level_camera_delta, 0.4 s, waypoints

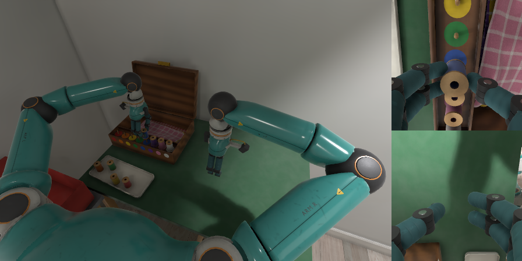R 58 517 391, 0 100 0, -38 0 -93, 24, tips 0 -21 146, 12 20 146, -12 20 147. L -239 574 625, -1 100 0, 39 0 92, 18, tips 0 18 145, 12 -18 147, -12 -18 146. Base. Camera 1479, -2 68 74, 100 3 0

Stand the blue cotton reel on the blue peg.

R500500500500500500501t500501500i500500500m500500500 L500511499501500500485t500492497i500507497m500506498 B500500500
